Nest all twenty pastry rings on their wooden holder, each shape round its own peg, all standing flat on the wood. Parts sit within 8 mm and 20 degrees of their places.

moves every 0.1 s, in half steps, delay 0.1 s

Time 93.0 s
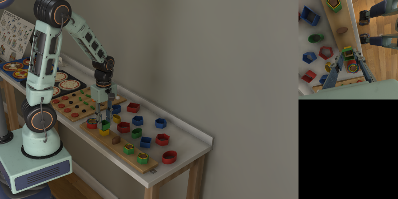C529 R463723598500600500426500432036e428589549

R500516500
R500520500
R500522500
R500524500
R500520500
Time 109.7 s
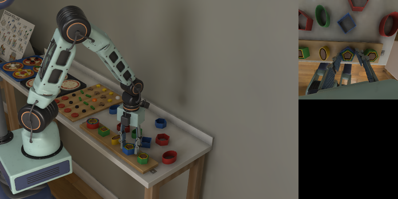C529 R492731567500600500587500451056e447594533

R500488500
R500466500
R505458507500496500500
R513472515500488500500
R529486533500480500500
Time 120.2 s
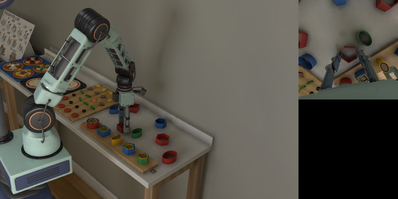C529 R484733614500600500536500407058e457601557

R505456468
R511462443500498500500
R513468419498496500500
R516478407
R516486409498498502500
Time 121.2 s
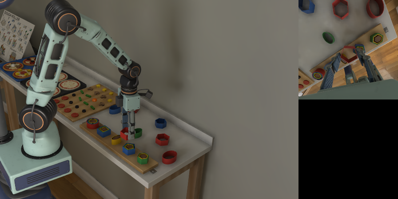C529 R490720577500600500541501409058e438590539

R505514466498498500500
R501508488
hold
hold
hold
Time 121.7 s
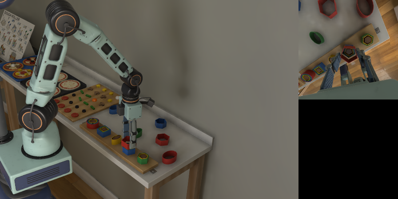C529 R491723568500600500542500409058e438590537

R502504500
R502508500
R500516500e515504493
R500522500e521506492
R500526500
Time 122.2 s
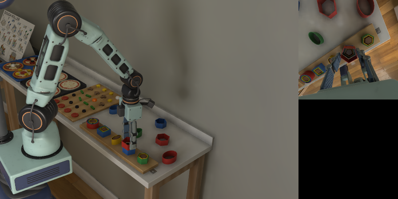C529 R491725568500600500542500409058e440591536

R500526500
R500522502
R500516500
R500508500
hold
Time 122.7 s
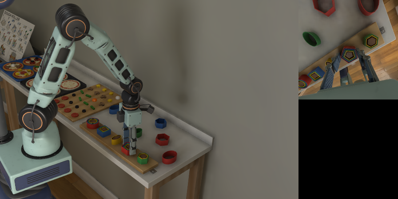C529 R491731568500600500542500409058e446593536

hold
R500502500500500498510
R500502500500500500506
hold
hold
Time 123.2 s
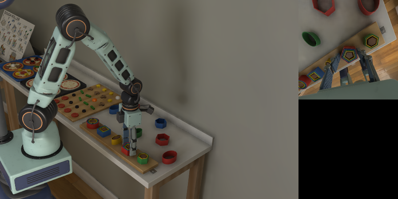C529 R491731568500600500542500409064e446593536

R500486500
R500464500
R501458508500496498500
R504468520500490500500
R510480541500484500482
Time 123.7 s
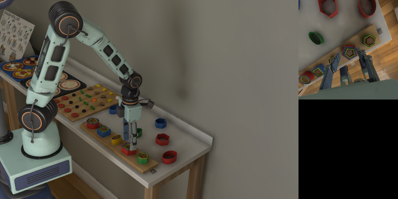C529 R492724569501600500544500410064e441591536

R514488570500480500500
R516492586500478500500
R518498590500476500500
R518504586500478500500
R517512582502478500500
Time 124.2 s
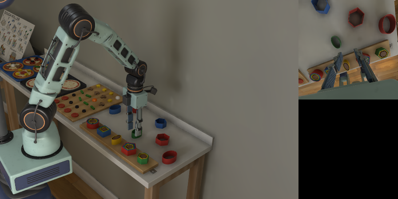C529 R496722590500600499561499421046e448594541

R514516568502480500500
R510516543502484500500e537522513
R504510520502490500500e522514504
R501504506e506504501
hold
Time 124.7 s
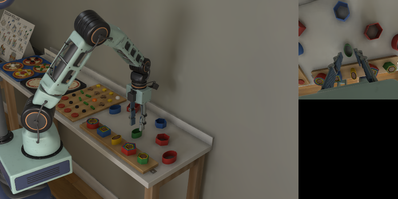C529 R499725603499600500572500430046e459601547

hold
R500514498
R500528500
R502536502
R502534500
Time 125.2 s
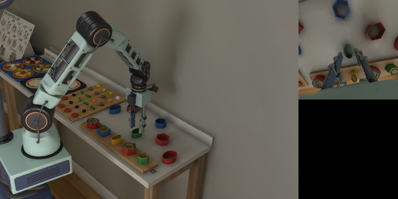C529 R499729603500600500572500430046e461602547

R500526498
R498516500
R500510500
hold
hold
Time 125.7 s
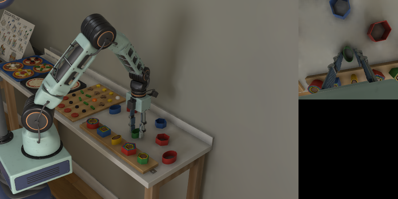C529 R499735602500600500572500430046e464604549

R500500500500500498484
hold
hold
hold
hold
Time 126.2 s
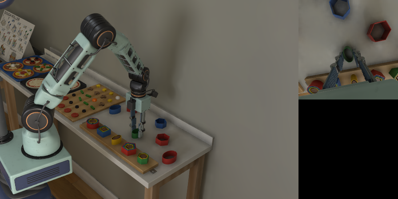C529 R499735602500600500572500430034e464604549

hold
R500500500500500502494
hold
R500500500500500500500
hold
hold
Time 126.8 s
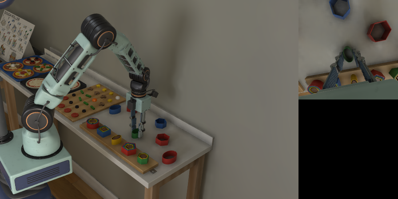C529 R499735603500600500572500430034e464604549

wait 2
R500476500
R498454498
R487450489
R474458478500502500500
R452466456
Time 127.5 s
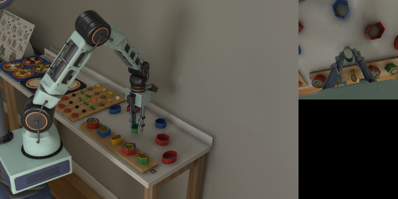C529 R498727602500600500572500430034e459600547

R433472438498502500500
R428484431498504502500
R433498436
R452506454500504502500
R474508476
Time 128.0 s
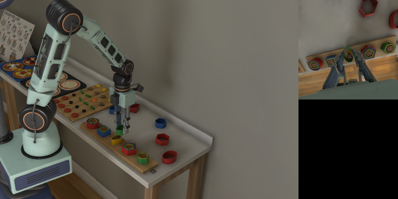C529 R481721586501600500570500428034e437590541

R489506491
hold
hold
hold
R500504500
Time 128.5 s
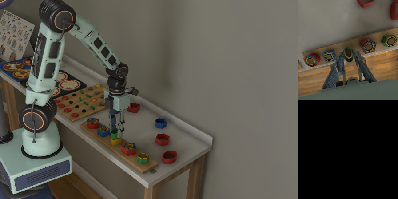C529 R478723583500600500569500427034e434589541

R500508500
R500516500e525506494
R500522500e531508495
R500526500e530510501
R500528502500500500500e528510504
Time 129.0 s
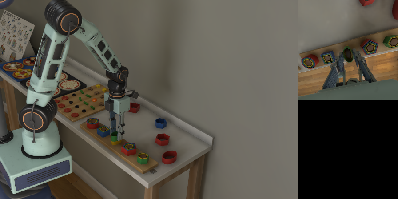C529 R478727583500600500569500427034e438590540

R500524500
R500516500
hold
hold
hold
R500502500500500500510
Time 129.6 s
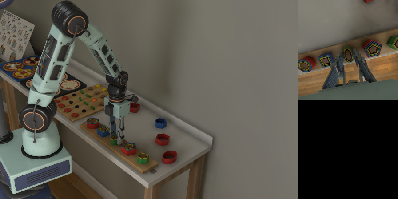C529 R478731583500600500569500427034e443592541

R500502500500500500506
hold
hold
R502486500
R502464500
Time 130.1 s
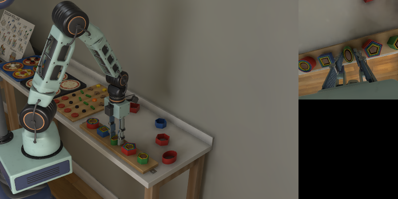C529 R478731583500600500569500427040e444592541

R501454510500496500500
R504460524500492500500
R511468551500488500522
R517478582500484500500
R519488600500484502500
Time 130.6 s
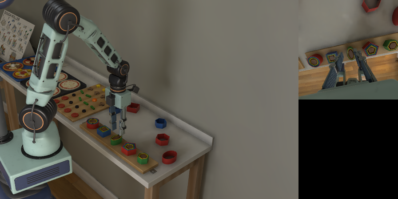C529 R479721589500600500573500431040e438590541

R521496604500484502500
R523498604500482500500
R521500606502482498500
R521500606502482498500e558544551
R521500604502484500500
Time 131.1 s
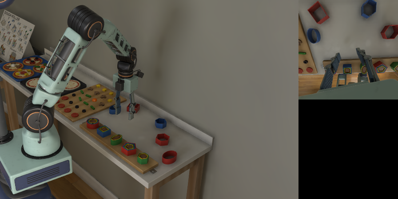C529 R485719617499600499583500444062e455599552

R521500604502484500500
R521502606502482498500
R521508602502482498500
R521520598502482498500
R517526578502484498500
